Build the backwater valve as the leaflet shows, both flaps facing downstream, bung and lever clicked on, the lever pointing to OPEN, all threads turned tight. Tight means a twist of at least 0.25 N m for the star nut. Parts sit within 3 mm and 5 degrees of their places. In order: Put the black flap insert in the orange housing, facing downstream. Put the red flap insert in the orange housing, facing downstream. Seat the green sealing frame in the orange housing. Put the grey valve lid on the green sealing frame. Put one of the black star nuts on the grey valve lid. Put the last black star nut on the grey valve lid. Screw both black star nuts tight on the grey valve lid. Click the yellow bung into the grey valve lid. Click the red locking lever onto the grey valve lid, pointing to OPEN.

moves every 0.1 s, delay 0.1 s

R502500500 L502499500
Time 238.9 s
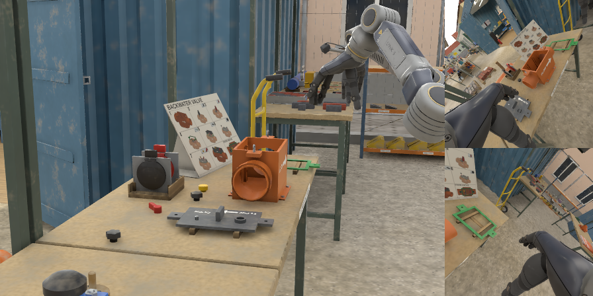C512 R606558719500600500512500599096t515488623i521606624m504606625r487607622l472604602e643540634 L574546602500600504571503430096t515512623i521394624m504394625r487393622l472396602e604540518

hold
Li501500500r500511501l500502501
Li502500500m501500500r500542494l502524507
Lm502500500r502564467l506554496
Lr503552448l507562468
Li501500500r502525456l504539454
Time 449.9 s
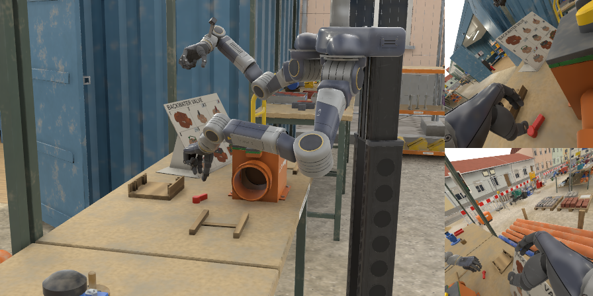C512 R473535789515557419402500481044t515517624i523576626m506576625r490540566l479539560e545557813 L483612671494597523551523417031t515477624i524431625m506430625r490460566l479461560e558577589

L498511501499481486500t500498500i500501500m500501500r500500501l500501500
L498512500498484487500t500501500i500499500r500500501
L499511500498487489500l500500501
L500507500499491493500t500502500e493498502
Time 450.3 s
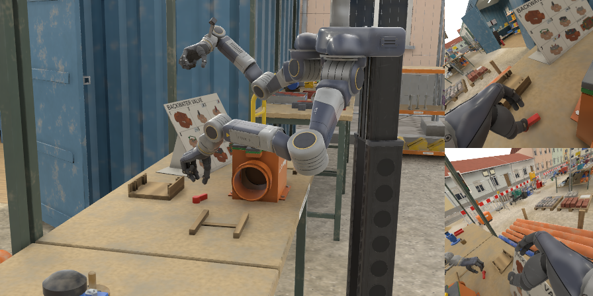C512 R473535789515557419402500481044t515517624i523576626m506576625r490540566l479539560e545557813 L482617672509597522576507436025t515473624i524433625m506432625r490460566l479461559e555576590

L500504499499494496500e495498501
Le497499501
L501500499
hold
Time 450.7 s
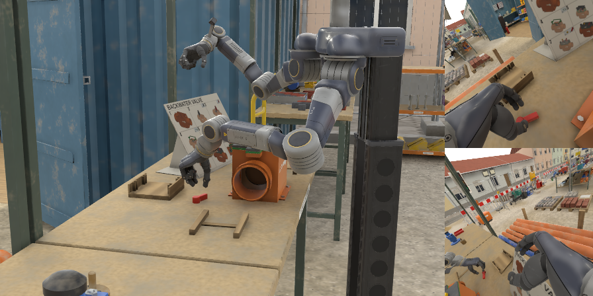C512 R473535789515557419402500481044t515517624i523576626m506576625r490540566l479539560e545557813 L482620672514597521583500444028t515475624i524431625m506432625r490460566l479461560e552576591

hold
L502504500
L502509501
L502514501501501499500
L503517501
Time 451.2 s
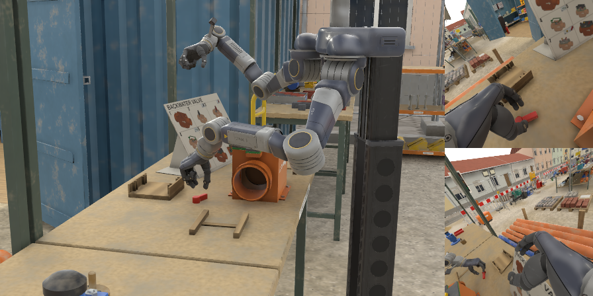C512 R473535789515557419402500481044t515517624i523576626m506576625r490540566l479539560e545557813 L482622672514597521583500444028t515475624i524431625m506432625r490460566l479461560e553577592

L503518501
L502515501t500496500i500504500m500504500
L502511500t500495500m500505500
L502506500i500504500m500505500e499500500
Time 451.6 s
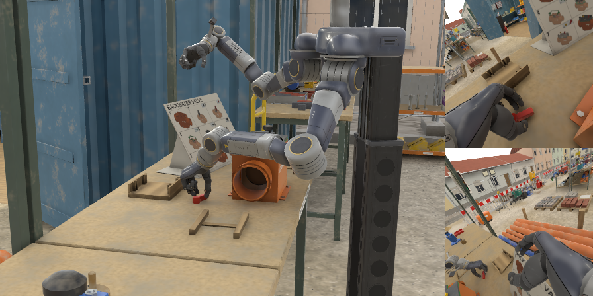C512 R473535789515557419402500481044t515517624i523576626m506576625r490540566l479539560e545557813 L483630673515596522582500443025t515473624i524433625m506434625r490460566l479461560e555581594

L501502499t500496500i500505500m500505500
L500500499t500497500m500505500
Lt500497500i500505500m500505500
Lt500496500i500505500m500505500
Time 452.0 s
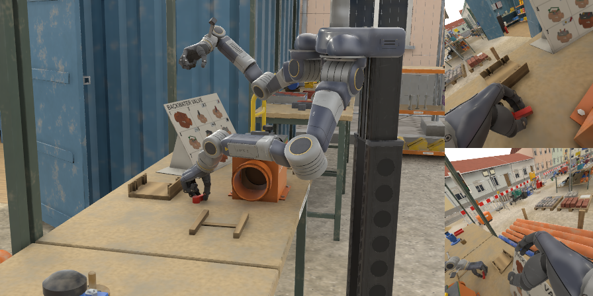C512 R473535789515557419402500481044t515517624i523576626m506576625r490540566l479539560e545557813 L483631673515596522582500443014t515469624i524439625m506440625r490460566l479461560e554580594

Lt500498500i500505500m500501500
Lt500501500i500505500m500499500
Lt500494498i499502499m500503498r500500499
Lt501488496i499504498m500506497r500500497l500500498
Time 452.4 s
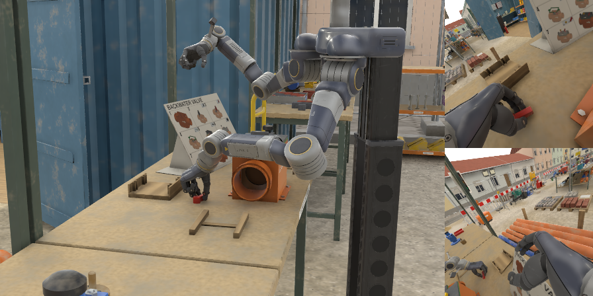C512 R473535789515557419402500481044t515517624i523576626m506576625r490540566l479539560e545557813 L483631673515596522582500443012t515469625i524442626m506441625r490460566l479461560e554580594

Lt502482494i499505497m499508497l501500497
Lt501489497i499504498m499505498r500500497
L501498500r500500497l501499497
L501496499m500505498r500500497
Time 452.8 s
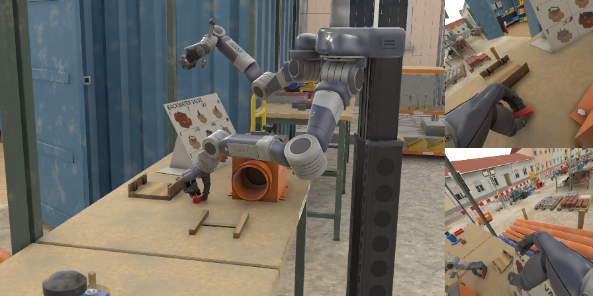C512 R473535789515557419402500481044t515517624i523576626m506576625r490540566l479539560e545557813 L483631673515596522582500443009t515467624i524442625m506442625r490460563l479461557e554580594

L501490499r500500497l500500498
L501485499r500500497l500500498
L502481499
L502480500r500499497l500499498
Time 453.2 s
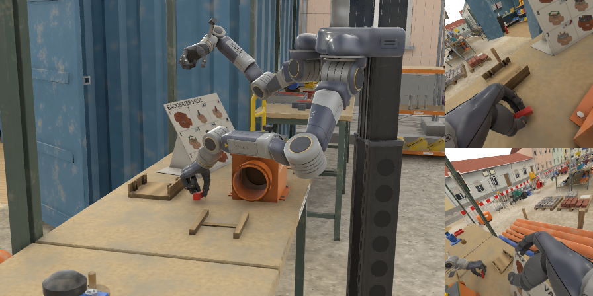C512 R473535789515557419402500481044t515517624i523576626m506576625r490540566l479539560e545557813 L483627673515596522582500443010t515467624i523442625m506442625r490460560l479460554e554579593

L501483499
L501489499
L501494500r499499499l500499499
hold
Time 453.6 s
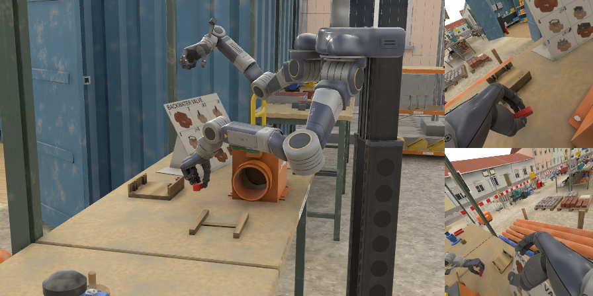C512 R473535789515557419402500481044t515517624i523576626m506576625r490540566l479539560e545557813 L483620673515596522582500443010t515467624i523442625m506442625r490459557l479459552e553577592

hold
Lr500499499
L501499499
L503494500500501500500
L506487503500503500500
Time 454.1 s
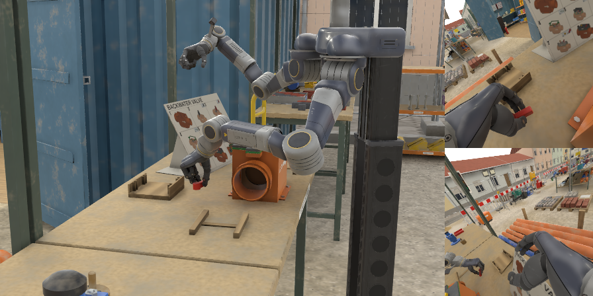C512 R473535789515557419402500481044t515517624i523576626m506576625r490540566l479539560e545557813 L483619673515596522582500443010t515467624i523442625m506442625r490458556l478458551e552577592

L511477507500507500500e491487496
L515467510500510500500e487481495
L517457513500512500500e484479497
L520451515500513500500e481478499
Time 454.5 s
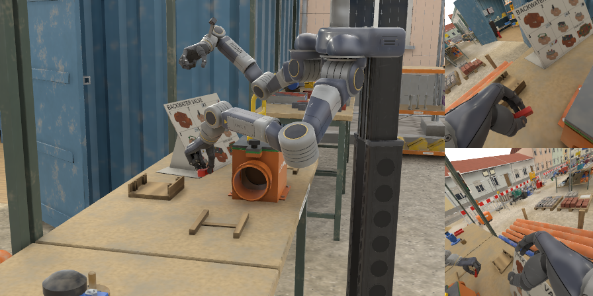C512 R473535789515557419402500481044t515517624i523576626m506576625r490540566l479539560e545557813 L488607677518596520575500434010t515467624i523442625m506442625r490458556l478458551e549572590

L522451516500514500500t500489497m500506498r500499500l500500499e479476502
L522452517500515500500t501488496i499506498e478476504
L525457520500517500500t501486496m500507497e477477508
L529463523500520500500i499507498
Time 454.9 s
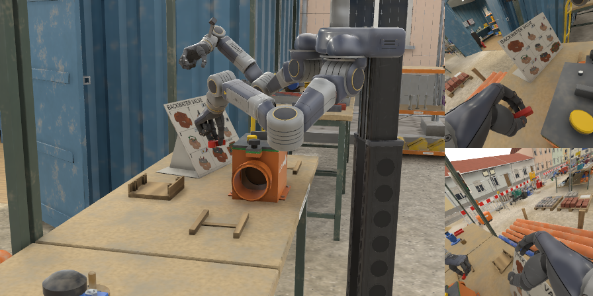C512 R473535789515557419402500481044t515517624i523576626m506576625r490540566l479539560e545557813 L497586684521597515558500419009t515467624i523442625m507442625r490457556l478458551e540561590

L534470527500523500500t501488496i499506498
L538477530500526499500t501487496
L541484533501528499500t501488496e474490528
L543491534501529500500t500490497i500505498m499506497
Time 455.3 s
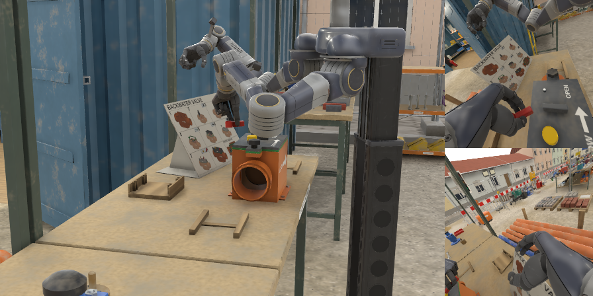C512 R473535789515557419402500481044t515517624i523576626m506576625r490540566l479539560e545557813 L513574697525597506524500403009t515466624i523442625m507442625r490457556l478458551e529554598

L541501532500528500500
L537510528500525500500i500504499
L530516522500519500500i499504499
L521517515501513500500
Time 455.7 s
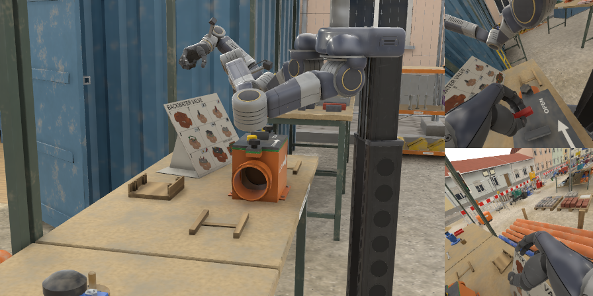C512 R473535789515557419402500481044t515517624i523576626m506576625r490540566l479539560e545557813 L530575711525597495483499401010t515467624i524442625m506442625r490457556l478458551e519553614

L513513508501508500500
L507508503500504500500e498500506
L503503501
hold
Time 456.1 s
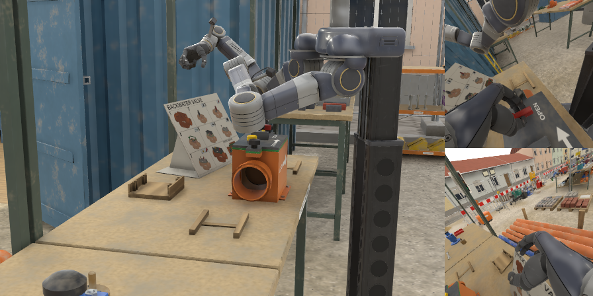C512 R473535789515557420402500481044t515517624i523576626m506576625r490540566l479539560e545557813 L535581714525597492473499404010t515467624i524442625m506442625r490457556l478458551e518555620

hold
L501500499501500500500
hold
L501502499
L501503499
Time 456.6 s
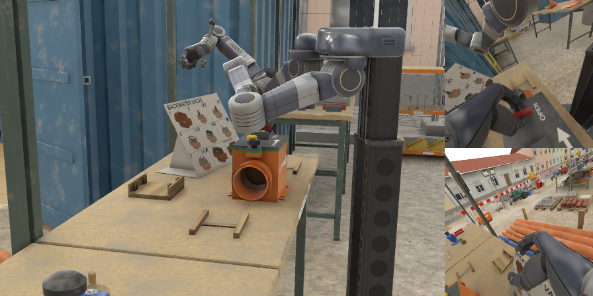C512 R473535789515557419402500481044t515517624i523576626m506576625r490540566l479539560e545557813 L535581714525597493473500404010t515467624i524442625m506442625r490457556l478458551e518556620

L501505499500501500500
L501507499
L501508499
L501507499
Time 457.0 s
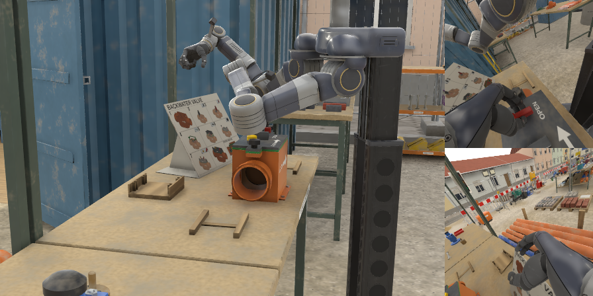C512 R473535789515557419402500481044t515517624i523576626m506576625r490540566l479539560e545557813 L535583714525597493472500404010t515467624i524442625m506442625r490457556l478458551e518557620

L501506499
L501504499
hold
hold
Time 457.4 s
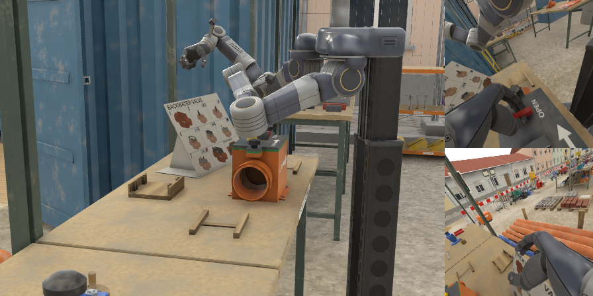C512 R473535789515557419402500481044t515517624i523576626m506576625r490540566l479539560e545557813 L535586714525597493472500404010t515467624i524442625m506443625r490457556l478458551e519559620

hold
Lt500495499i500502499m500503499
Lt500501500i500501500m500501500
Lt500501500i500498500m500498500
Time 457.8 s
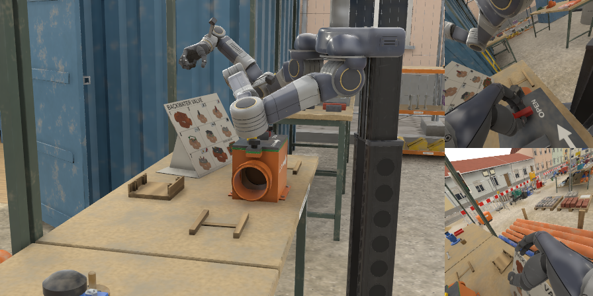C512 R473535789515557419402500481044t515517624i523576626m506576625r490540566l479539560e545557813 L535586714525597493472500404010t515467624i524442625m506442625r490457556l478458551e519559620

Lt500502500i500497500m500497500
L502497498501500503500t500503500i500495500m500496500
L503493498503500507500t500504500i500494500m500494500r500501502l500501501
L503489499504500512500t500502500r500500504l501502505
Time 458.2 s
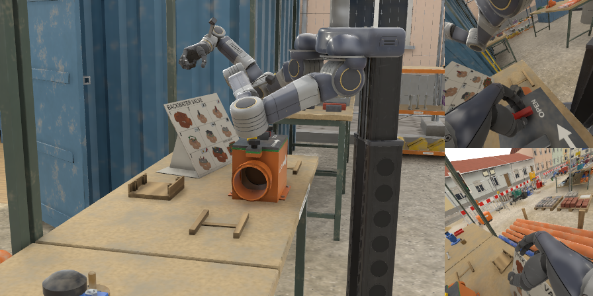C512 R473535789515557419402500481044t515517624i523576626m506576625r490540566l479539560e545557813 L535586714523597493472500404015t515470624i524439625m506440625r490457556l478458551e519559620

L504487498504500515500t500501500r500502506l501501504
L503489498504500513500r500501503l501502504
L500493498503500509500m500499500r500503504l500501504e499490495
L492497495r500502503l500501504
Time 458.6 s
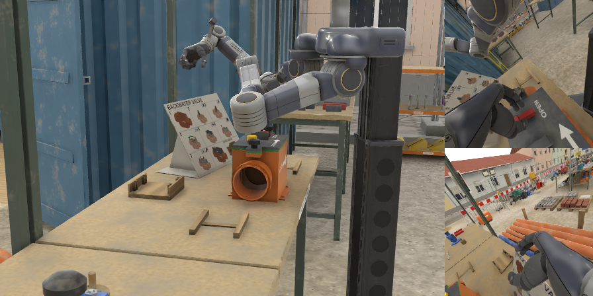C512 R474535789515557419402500481044t515517624i523576626m506576625r490540566l479539560e545557813 L535581714504600499472501404022t515472624i524434625m506435625r490459561l479460555e519555617

L486501491r500501503l500499503
L485502491r500500502l501500502
L489501493
L495500496r500499501
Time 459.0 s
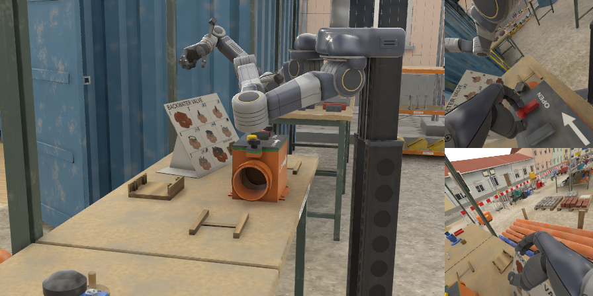C512 R473535789515557419402500481044t515517624i523576626m506576625r490540566l479539560e545558813 L529581712500600501472501404023t515472624i524434625m506434625r490460565l478461559e520554614

hold
hold
L501500499
L501503499
L501505499
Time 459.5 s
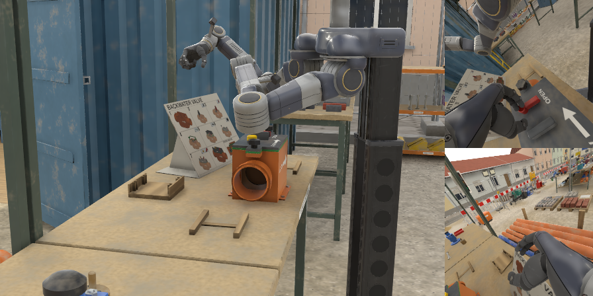C512 R473535789515557419402500481044t515517624i523576626m506576625r490540566l479539560e545558813 L528581711501600501472501404023t515472624i524434625m506434625r490460566l479461560e520555613

L501506499
L501508498
L500511498m500499501
L500513498i500498501
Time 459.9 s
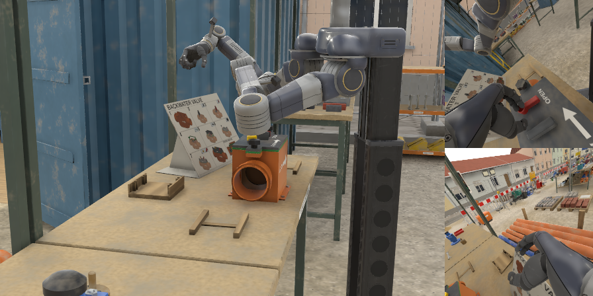C512 R474535789515557419402500481044t515517624i523576626m506576625r490540566l479539560e545557813 L528582711501600502472502404022t515472624i524436624m506435624r490460566l479461560e521556613

L500514497i500497502m500497502
L500515497i500496502
Li500495503m500495503
L499516496i500494503
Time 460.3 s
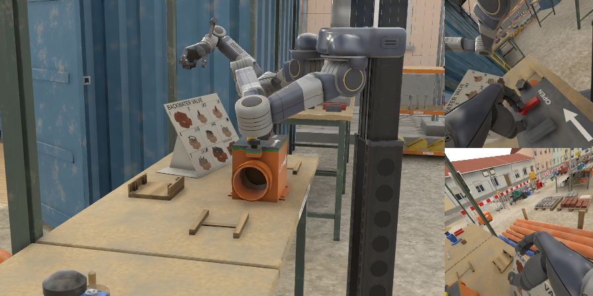C512 R474535789515557419402500481044t515517624i523576626m506576625r490540566l479539560e545557813 L528582712501600504472504404020t515472624i523438624m506438624r490460566l479461560e521557613

L499516496496500501500i501493503m501493503
Li501492503m501492503
Li501491503
Li501490504m501491504
hold
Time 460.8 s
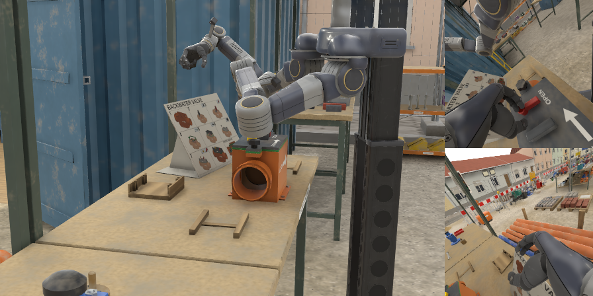C512 R474535788515557420402500481044t515517624i523576626m506576625r490540566l479539560e545558813 L528582711501600504472504404020t515472624i523437624m506437624r490460566l479461560e521557613

Li501490504m501491504
L500516497i501489503m501491503
L500508498i501488503
L501500499i501488502m500491503
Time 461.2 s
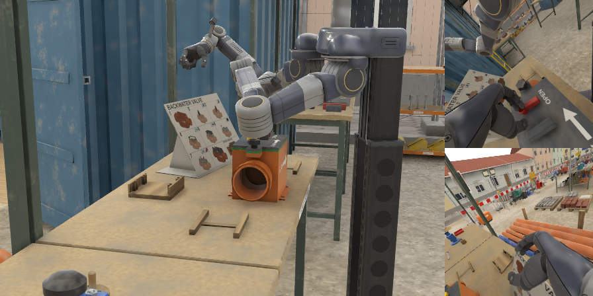C512 R474535788515557420402500481044t515517624i523576626m506576625r490540566l479539560e545557813 L528582711501600504472504404022t515472624i524436626m507434626r490460566l479461560e521557612

L501495500m500493502
L502492501m500496501
L503493499i500505499m500503499
Li499508498m500507498
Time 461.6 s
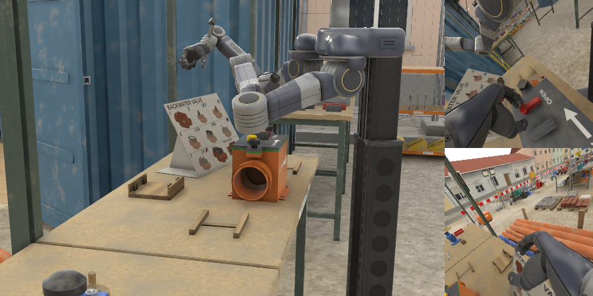C512 R473535789515557419402500481044t515517624i523576626m506576625r490540566l479539560e545557813 L527580711501600500472500404031t515472624i525425628m507427628r490460566l479461560e520555614

Li499508498
Lm500504498
hold
L501500500
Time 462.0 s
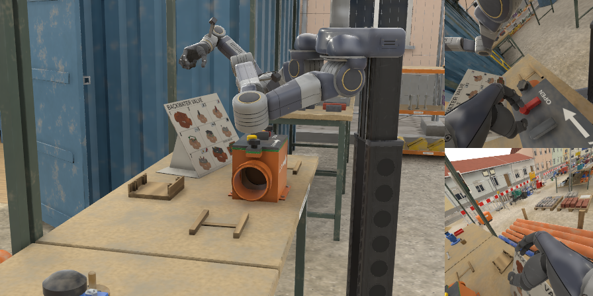C512 R473535789515557420402500481044t515517624i523576626m506576625r490540566l479539560e545557813 L528579711500600500472500404023t515472624i524434626m507434625r490460566l479461560e520554614

L501500500
L501500500
hold
hold
L507500501
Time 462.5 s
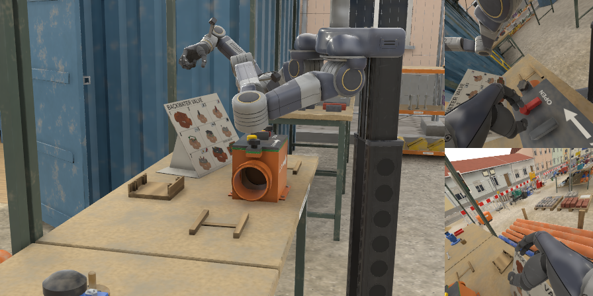C512 R473535789515557419402500481044t515517624i523576626m506576625r490540566l479539560e545557813 L528579711500600500472500404023t515472624i524434626m507434625r490460566l479461560e520554614

L513500503500499500500
L517501504
L518502504500499501500e498498503
L513508502e500500501
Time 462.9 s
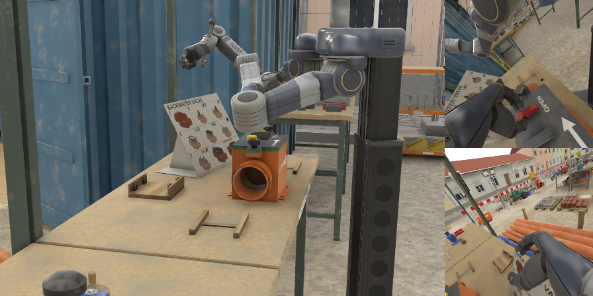C512 R473535789515557419402500481044t515517624i523576626m506576625r490540566l479539560e545557813 L533580713500600500473500404023t515472624i524434626m507434625r490460566l479461560e519554616

L506514501t500496500i500505500m500504500e502506499
L502515499
L500511499t500496500i500506500m500505500
L501506499t500496500i500506500m500505500
